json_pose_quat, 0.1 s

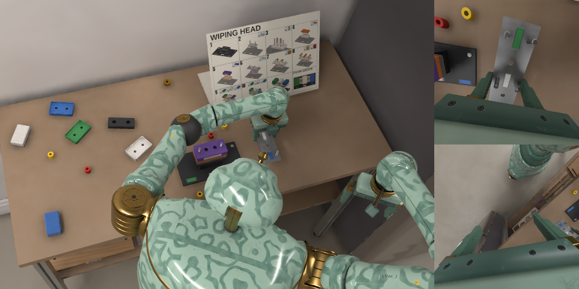R 300 -323 307, 0 0 -100, 0 100 0, 110. L 562 -15 77, 1 -1 -100, 54 -84 2, 58. Base. Camera -357 3 1506, 50 7 -86, 30 -95 9
{"right": {"position": [0.300, -0.323, 0.307], "rotation": [0.000, -0.001, 1.000, 0.001], "gripper": 0.110}, "left": {"position": [0.562, -0.015, 0.077], "rotation": [0.007, 0.960, 0.280, 0.004], "gripper": 0.058}, "base": [0.000, 0.000, 0.000]}

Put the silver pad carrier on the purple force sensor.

{"right": {"rotation": [0.000, -0.001, 1.000, 0.000]}, "left": {"position": [0.549, 0.002, 0.101], "rotation": [0.005, 0.917, 0.399, 0.000], "gripper": 0.047}}
